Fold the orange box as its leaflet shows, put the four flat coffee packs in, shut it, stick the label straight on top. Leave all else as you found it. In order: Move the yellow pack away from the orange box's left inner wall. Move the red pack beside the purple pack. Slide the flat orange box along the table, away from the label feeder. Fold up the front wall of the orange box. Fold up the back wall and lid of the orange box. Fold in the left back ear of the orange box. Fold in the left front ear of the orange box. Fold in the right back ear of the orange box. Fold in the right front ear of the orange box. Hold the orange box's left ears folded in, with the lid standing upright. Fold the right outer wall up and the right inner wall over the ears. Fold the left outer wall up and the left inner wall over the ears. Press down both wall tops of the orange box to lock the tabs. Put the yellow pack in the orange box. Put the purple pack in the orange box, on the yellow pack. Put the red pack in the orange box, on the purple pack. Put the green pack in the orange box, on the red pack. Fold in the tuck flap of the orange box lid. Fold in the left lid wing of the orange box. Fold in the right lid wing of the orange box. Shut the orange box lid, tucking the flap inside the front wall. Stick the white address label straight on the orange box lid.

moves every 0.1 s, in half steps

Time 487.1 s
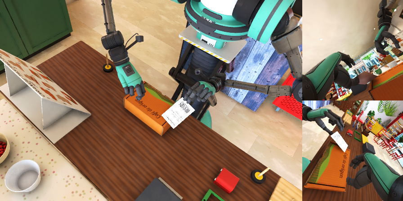C553 R492680397506600501553497415037t515521624i524573625m506573625r490541566l478539559e463612497 L547679386433534434523594525042t515482625i523425626m506425626r490460566l479461560e659660391

R454480575505568484500t500492500i500508500m500508500e498476610 Lt501499500
R455480572505568484500t500497500i500502500m500502500e505486609
R454484575505568484500t500493500i500507500m500507500e514494607
R456482577505568484500t500498500i500502500m500502500e521504603
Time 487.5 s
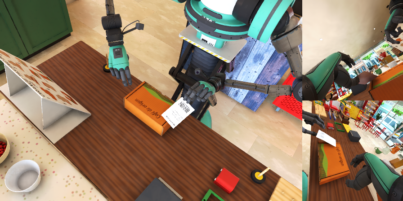C553 R483676413517599497507496400050t515514624i524579625m506579625r490541566l478539559e464609520 L547679386433534434523594525041t515481625i523425626m506425626r490460566l479461560e659659391

R454482578506568485500t500493500i500507500m500507500
R458482573506564485500t500490500i500509500m500509500 Lt500500499
R471490547506542491500i500509500
R489496519
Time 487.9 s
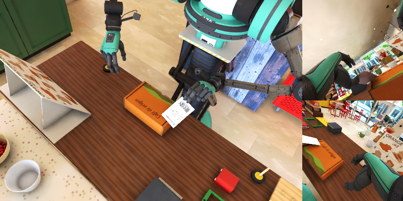C553 R476672426524597490466499406069t515505624i524589625m506589625r490541566l478539559e469613538 L547679386433534434523594525041t515481624i523425626m506425626r490460566l479461560e659660391

R497500500503502500500
hold
R499500498 Lt499500500
hold
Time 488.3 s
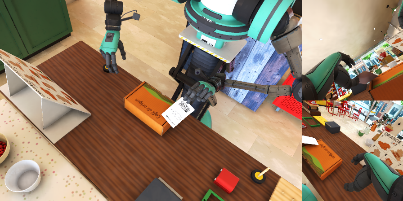C553 R476673426523597491465500406073t515503624i524591625m506590625r490541566l478539559e469613538 L547679385434534434523594525041t515481624i523425626m506425626r490460566l479461560e659660391

hold
L501502502t500499501i500502500m500501500
L501504502t501496500i500504499m500503499r500500498l500499498
L501506502t501495500r500500497l501500497
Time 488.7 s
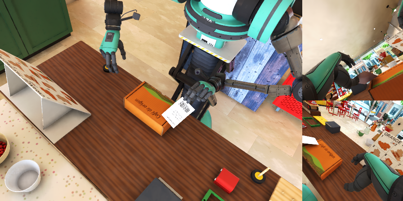C553 R476672426523597491465500406073t515503624i524591625m506590625r490541566l478539559e469613538 L547680386433534433523594525039t515480624i523427625m506426625r490460566l478461559e659660392

L501506502t500495499i500503499m500503499l501500497
L501506502t500496500i500502500m500503500r500500497l501500497
L503506500t500498500r500500497
L503504500t500498500i500502500m500502500l500499498
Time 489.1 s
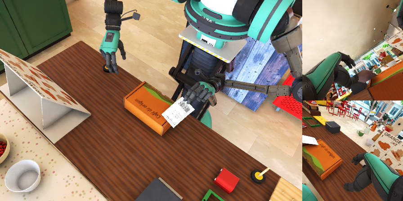C553 R476672426523597491465500406073t515503624i524591625m506590625r490541566l478539559e469613538 L547681386433534434523594525030t515475624i523430625m506430625r490460562l479461555e659660392

L502504503t500498500i500502500m500502500r500499498
L502506503t500497500i500503500m500502500l500499499
L501506502m500502500
L501506502t500497500i500503500m500502500
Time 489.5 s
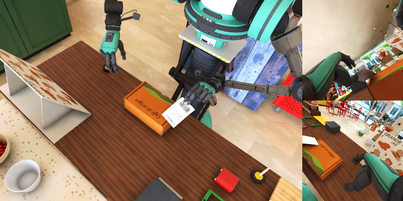C553 R476672426523597491465500406073t515503624i524591625m506590625r490541566l478539559e469613538 L547682386434534433523594525025t515473624i523433625m506432625r490459560l479460554e659660392

L501504502m500502500
L501504502t500497499i500502500m500503500
L501504502i500502500
L502506503t500498500i500502500m500502500
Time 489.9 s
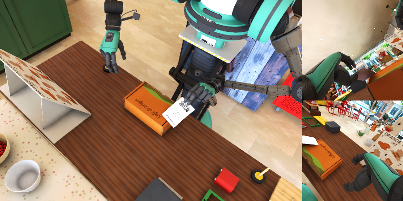C553 R476672426523597491465500406073t515503624i524591625m506590625r490541566l478539559e469613538 L548683387434534433523594525019t516469623i523435625m506435625r490459560l479460554e659661392

Lt500499500i500502500m500502500
L501490502t500498500r499499499
L500474500i500502500m500502500
L500464500t500498500
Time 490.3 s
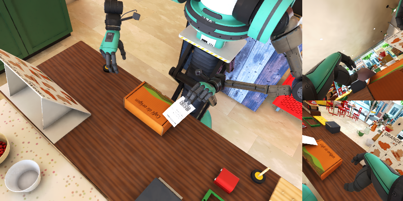C553 R476672426523597491465500406073t515503624i524591625m506590625r490541566l478539559e469613538 L548682387434534434523594525016t516468623i523437625m506437625r490458559l479459554e659660392

L499466498t500498500i500502500m500502500
L500478500
Lt500498500i500502500m500502500
hold
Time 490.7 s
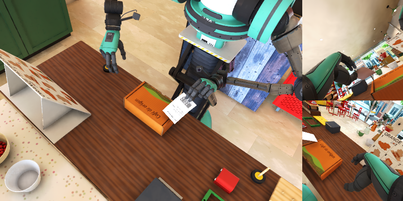C553 R476672426523597491465500406073t515503624i524591625m506590625r490541566l478539559e469613538 L548677387433534434524594525012t516466623i523439625m506439625r490458559l479459554e660659392

Lt500498500i500502500m500502500
hold
Lt500498500i500502500m500502500
hold
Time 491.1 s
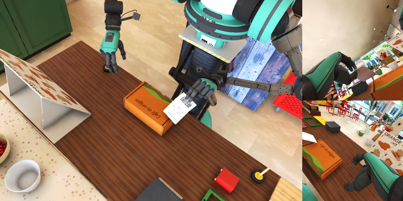C553 R476672426523597491465500406073t515503624i524591625m506590625r490541566l478539559e469613538 L548677387433534434523594525008t516464623i523441625m506441625r490458559l479459554e660659392

Lt499498500i500502500m500502500
hold
Lt500498500i500502500m500502500
Lt500498499
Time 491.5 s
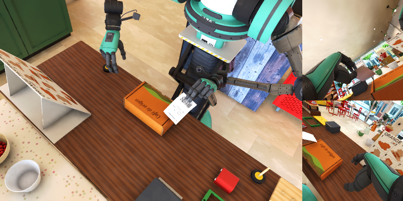C553 R476672426523597491465500406073t515503624i524591625m506590625r490541566l478539559e469613538 L548677387433534434523594525003t515462623i523444625m506443625r490458559l479459554e660659392

Lt500498499i500502499m500502499
hold
Lt500499500i500501500
hold
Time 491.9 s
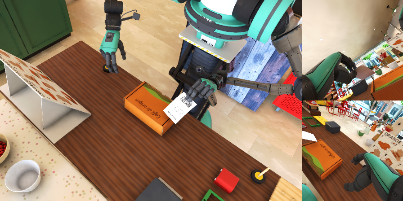C553 R476672426523597491465500406073t515503624i524591625m506590625r490541566l478539559e469613538 L548677387433534434523594525000t516460623i523446624m506445624r490458559l479459554e660659392

B498497500
B492489500
B485480500
B480472500
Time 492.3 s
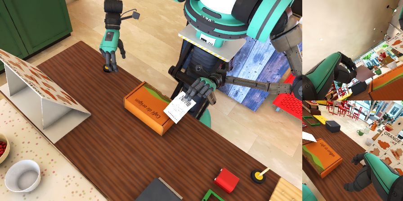C553 R475673429523597492465500406073t515503624i524591625m506590625r490541566l478539559e468613542 L547677390433534434523594525000t516460623i523446625m506445624r490458559l479459554e659659396

B479469500
B479470501
B483475501
B488483500
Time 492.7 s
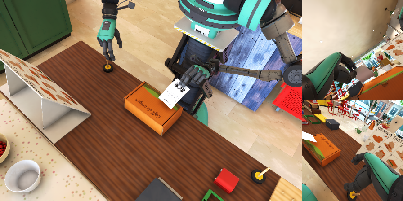C553 R470672444524597490465499406073t515503624i524591625m506590625r490541566l478539559e464613556 L543676405434534433524594524000t516460623i523446625m506445624r490458559l479459554e655659410

hold
hold
hold
hold
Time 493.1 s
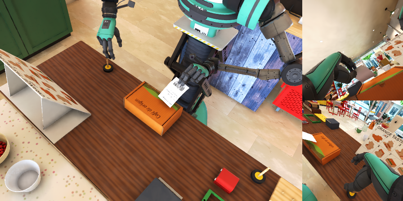C553 R470672447523597491465500406073t515503624i524591625m506590625r490541566l478539559e463613558 L542677408434534433523594525000t516460623i523446625m506445624r490458559l479459554e654659412

hold
L469498506500492500500
L442500504500486500500
L427500503500482500500
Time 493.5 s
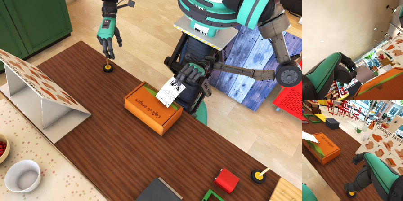C553 R470672447523597491465500406073t515503624i524591625m506590625r490541566l478539559e463613558 L539677408436534431522594526000t516460623i523446625m506445624r490458559l479459554e649665414

L428502502500482500500
L430500503500482500500
L431504505502484499500
L436516501502488499500e424534523
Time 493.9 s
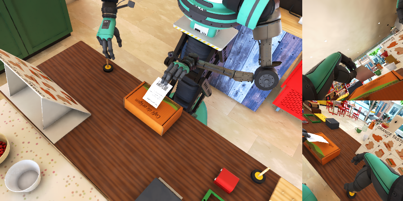C553 R470673447523597491465500406073t515503624i524591625m506590625r490541566l478539559e463613558 L523677408446534423519594528000t516460623i523446625m506445624r490458559l479459554e633677420

L448530497501492502500e438522517
L470534497
L491532502
L502528503
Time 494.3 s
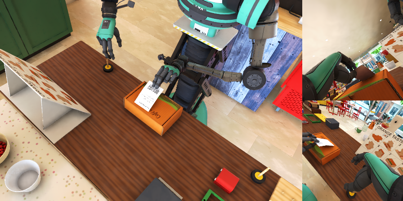C553 R470673447523597491465500406073t515503624i524591625m506590625r490541566l478539559e463612558 L516684407449534421517594530000t516460623i523446625m506445624r490458559l479459554e624680423

L504526505
L502516503
hold
hold
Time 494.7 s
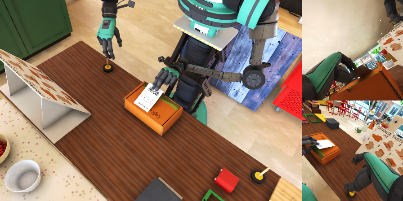C553 R470673447523597491465500406073t515503624i524591625m506590625r490541566l478539559e463613558 L516687408448534421517594530000t516460623i523446625m506445624r490458559l479459554e624680424

R515502471499478508500t500505500i500496500m500497500 L499500496505500494500t500497499i500502499m500502500
R533504442501454517500t501507500i500497500m500498500 L500500493510502490500t500495499i499503499
R543504424500442523500t501518500i500491501m500492500r500500498l501500499 L498500491514502489500t500497500i500501500m500501500r500501501l500500501
R543506424499442521500t500504500i500496500m500496500r500500501l500500501 L500498490516504488500t500503501i500497501m500497501r500500503l500500503
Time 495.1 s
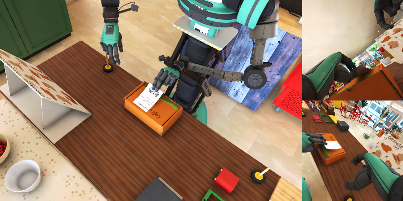C553 R475673438516599497490498401061t515511624i524586625m506587625r490541565l479539559e459609546 L516688407450541424522591535000t515459623i523446625m506446624r490458559l478459554e626680423

R541506426499442521500t500504500i500495500m500492500r500500501l500500501 L500498493516504488500t500506502i500495501m500495501r500501506
R541508428497442520500t500502500i500494500m500493500 L499498496514504489500t500507501
R540510427498442517500t500503500i500495500e498494398 L499498496514502489500t500508501i500495500m500496500r500501503l500500502
R540514424497442512500t500503500i500493500m500495500 L499498496514502489500t500506500r500500502
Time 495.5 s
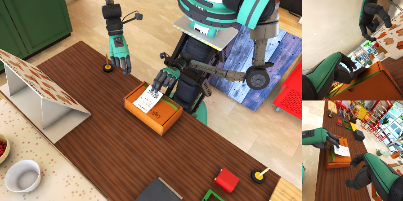C553 R482675423503600500530499405047t515516624i524579626m506578625r490541566l478539560e457606526 L516688406452553430530585543010t515466624i523441626m506441625r490459565l478460557e628679422

R539516422498442507500t500503500i500495500m500495500 L499498496510502493500t499505500r500500501
R539520422497444502500t500504500i500495500m500495500 Ll501501501
R537522424497446500500i500495500m500495500 Lt499501500
R535522430497448500500t500504500i500495500m500495500
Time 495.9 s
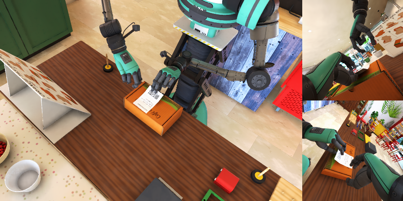C553 R490679407500600501565501424038t515520624i524573626m506572625r490541566l478539560e460613505 L516688406453557433533582547016t515470624i523439625m506439625r490459566l479460559e628679422

R523512455497466500500t500504500i500496500e524524436 Lt499499500l500501501
R511504481497486500500t500504500 Lt500498500e498494494
Ri500497500m500498500
Rt501512497i499493498m500494498r500500498l501500498 Lt499498500
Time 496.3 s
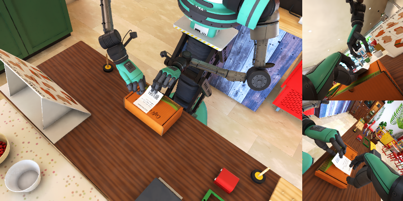C553 R493681401500600500576500435030t515523624i524569626m506569625r490541566l478539560e463616496 L516688405453557433533582547015t515469624i523439625m506439625r490460566l478461560e628678421

Rt500502500i500499500m500499500r500499500l501500500
Rt499499500i500503500m500502500 Lt500498500
R502502499m500504501r500500501l500500501
R511510489
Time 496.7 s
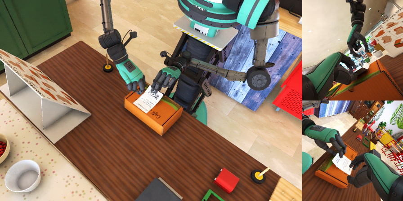C553 R493681401500600500576500435027t515526624i523568625m506568625r490540566l479539560e463616496 L516688406453557433533582547013t515467624i523439625m506439625r490460566l478461560e628678421

R523520477
R531526468
R533526467
R533526467
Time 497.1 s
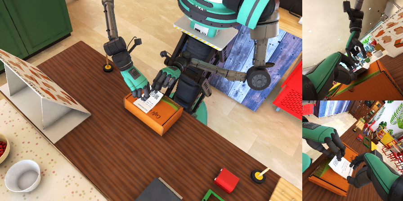C553 R498686396500600500576500435028t515525624i523569625m506569625r490540566l479539560e467619490 L516688406453557433533582547013t515467624i523439625m506439625r490460566l478461560e628678421

R529526473 L500500500
R519526483 Lt500501500
R508522494
R500522500
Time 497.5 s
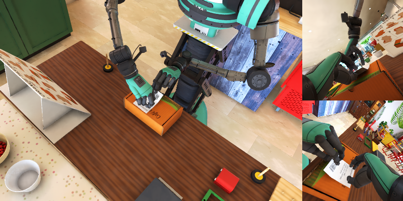C553 R502690392500600500576500435028t515525624i523569625m506569625r490540566l479539560e470622486 L516688406453557433533582547013t515467624i523439625m506439625r490460566l478461560e628678421

R498520501
R500520500e504504495 Lt501500500
R500520500
R500514500
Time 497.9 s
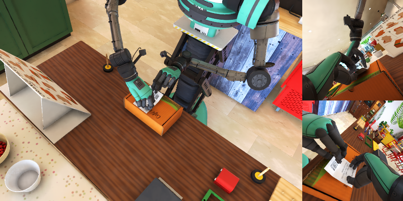C553 R502694392500600499576500435029t515525624i523569625m506569625r490540566l479539560e470623485 L516688406453557433533582547014t515467624i523439625m506439625r490460566l478461560e628678421

Rt500500501
R500512500502500499500t500500501
hold
Rt500507499i500496499m500496499r500500498l500500499
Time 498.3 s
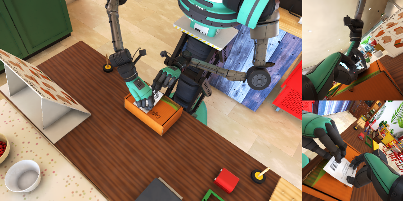C553 R502694392500600500576500435029t515525624i523569625m506569625r490540566l479539560e471623485 L516688406453557433533582546013t516467624i523439625m506439625r490460566l478461560e628678421

Rt499500500i500499500m500500501r499500500l500500499
Rr499500500l500499500 Lt499500499
R501506502i500502501m500502501r500500501
R501492502 Lt499500500
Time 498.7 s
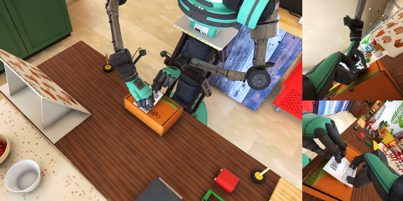C553 R502694392500600500576500435027t515525624i523568625m506567625r490540566l478539560e471623485 L516688406453557433533582546013t515467624i523439625m506439625r490460566l478461560e628678421

R505482506m500502500
R514480515l500501500
R521486524
R525492529t501500500
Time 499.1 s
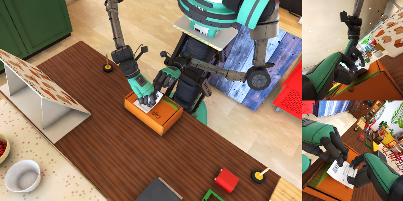C553 R504691394500600500576500435029t514525624i523569626m506569625r490540566l478539560e469621487 L516688406453557433533582547013t515467624i523439625m506439625r490460566l478461560e628678421

R522500526
R511512514
R504522505e502504496
R500528500
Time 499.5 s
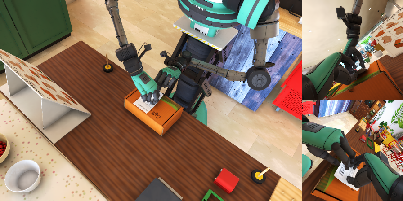C553 R507692398500600500576500435029t515525624i523569626m506569625r490540566l478539560e467621489 L516688406453557433533582547013t515467624i523439625m506439625r490460566l478461560e628678421

R502522499 Lt500499500
R501516502t499500500
hold
Lt500497499
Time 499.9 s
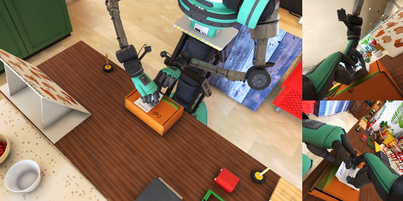C553 R507694398500600500576500435029t516525624i523569626m506569625r490540566l478539560e468621489 L516688406453557433533582546015t515469625i523439625m506439625r490460566l478461560e628678421

Rt498501501 Lt500497499
Lt500497499
L502498503t500497499
L504498505
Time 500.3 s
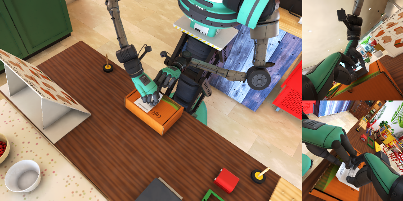C553 R507694398500600500576500435029t516525625i523569626m506569625r490540566l478539560e468621489 L516688406453557433533582546015t514469625i523439625m506439625r490460566l478461560e628678421

L508498507t501496499
L508498507
Rt497500500 L507498510
L507496510t500495499
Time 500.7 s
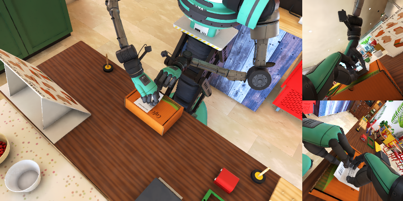C553 R507694398500600500576500435029t516525625i523569626m506569625r490540566l478539560e468621489 L517688407453557433533582546015t515469625i523439625m506439625r490460566l478461560e629678422

L506496508t500494499
hold
hold
Rt496500500
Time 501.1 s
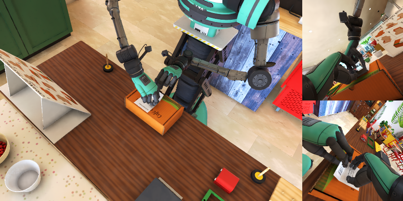C553 R507694398500600500576500435029t516525625i523569626m506569625r490540566l478539560e468621489 L517688408453557433533582546013t516467625i523439625m506439625r490460566l478461560e629679422

Lt499496498
Rt496500499 L502498503
R498516501 L505498506
L509496508t499497499
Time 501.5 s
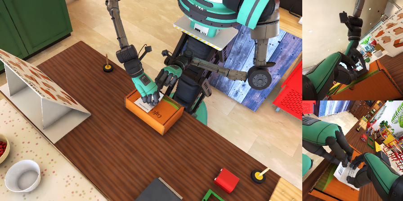C553 R507694398500600500576500435029t516525624i523569626m506569625r490540566l478539560e468621489 L518688408453557433533582546013t515467624i523439625m506439625r490460566l478461560e629679422

L510496510
L510496513t499497499
Rt496500501m500499501 L507500510t500502500
L504500505t500503501
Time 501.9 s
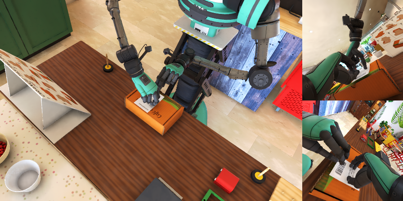C553 R507694398500600500576500435029t515525624i523569626m506569625r490540566l478539560e468621489 L520687410453557433533582546010t515464623i523439625m506439625r490460566l478461560e630679423

L503502500
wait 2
L498500497t501500500
hold
Rm501500499
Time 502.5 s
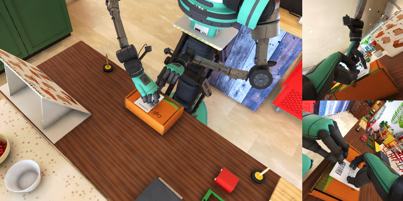C553 R507694398500600500576500435028t515525624i523569626m507568625r490540566l478539560e468621489 L520687411453557433533582546013t515467624i523439625m506439625r490460566l478461560e631679423

hold
L498502497
hold
Rt498499500m499500500
L498500497
hold
L500498497t500502500i500499500m500498500
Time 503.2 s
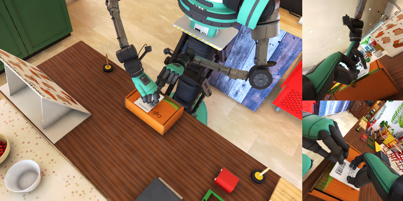C553 R507694398500600500576500435028t515525624i523569626m506568625r490540566l478539560e468621489 L520688411453557433533582546013t515467624i523439625m506439625r490460566l478461560e631679423

L523486490500502500500t500505500i500496500m500495500
R500514500 L548470481500504497500t500502500i500499500m500498500
R500502500 L564464466502510496500t500506500i500494500m500494500
R501486502 L566464452503518498500t500502500i500498500m500499500
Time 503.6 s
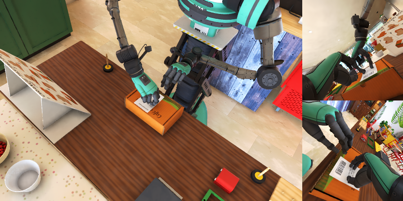C553 R507694398500600500576500435028t515526624i523569626m506568625r490540566l478539560e468621489 L526684409452558434535582546019t515470624i523436625m506436625r490460566l478461560e640673419

R507480510 L566466445503522498500t500507500i500493500m500494500
R517482519t501500501 L563464444503522498500t500501500i500499500m500499500
R526492531t502500500 L560468444503520500500t500506500i500494500m500494500
R528496534 L559470442500520503500t500501500i500499500m500499500
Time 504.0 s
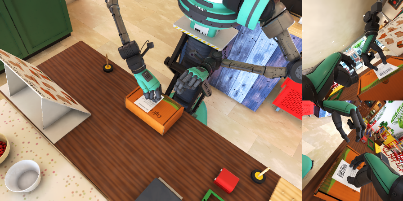C553 R510692400500600500576500435029t513525625i523569626m506568625r490540566l478539560e466619491 L539677398444560443543580542029t515475624i523431625m506431625r490460566l478461560e659650409

R527498532e493480513 L558472438500520503500t500507500i500494500m500494500
R526500531 L556474435503518498500t500501500i500499500m500499500
R519506521 L553474431505516494500t500506500i500494500m500494500
R509518511 L553474434507514492500t500510500i500490500m500490500
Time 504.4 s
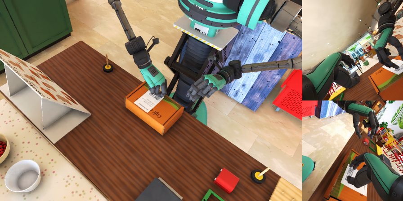C553 R515692407500600499576499435029t515525624i523569626m506568625r490540566l478539560e465616494 L551671385437562453550579537038t515480624i523426625m506426625r490460566l478461560e669622408

R500524503 L539480455504508495500t500515500i500486500m500485500
R500526500 Li500489500m500489500
R500518500
R500512500 L499500498500500500500
